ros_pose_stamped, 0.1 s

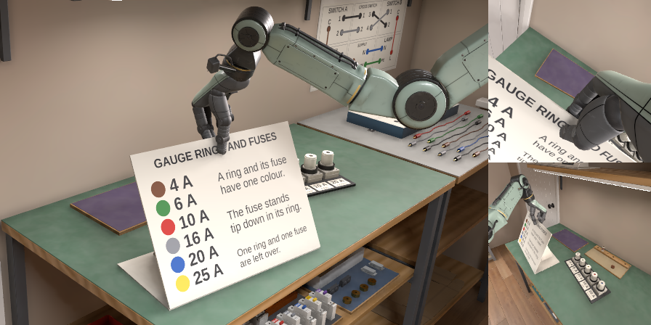R 660 -341 248, -10 24 -97, 34 -90 -26, 1, tips 18 43 148, 24 64 150, 7 63 150, -13 51 68. Base. Camera 1094 805 723, -37 -85 -38, -93 37 8
pose: {position: {x: 0.6603, y: -0.3407, z: 0.2481}, orientation: {x: -0.975, y: -0.177, z: 0.025, w: 0.129}}
gripper: {position: 0.0011}
thumb: {thumb_x: 0.0182, thumb_y: 0.0433, thumb_z: 0.1482}
index: {index_x: 0.0242, index_y: 0.0635, index_z: 0.1499}
middle: {middle_x: 0.0073, middle_y: 0.0633, middle_z: 0.1500}
ring: {ring_x: -0.0133, ring_y: 0.0515, ring_z: 0.0679}
base: {forward: 0.0000, left: 0.0000, turn_left: 0.000}

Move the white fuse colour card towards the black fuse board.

pose: {position: {x: 0.6600, y: -0.3405, z: 0.2483}, orientation: {x: -0.976, y: -0.176, z: 0.026, w: 0.129}}
gripper: {position: 0.0029}
thumb: {thumb_x: 0.0188, thumb_y: 0.0411, thumb_z: 0.1477}
index: {index_x: 0.0237, index_y: 0.0660, index_z: 0.1494}
middle: {middle_x: 0.0073, middle_y: 0.0658, middle_z: 0.1495}
ring: {ring_x: -0.0133, ring_y: 0.0510, ring_z: 0.0689}
base: {forward: -0.0002, left: 0.0000, turn_left: 0.000}
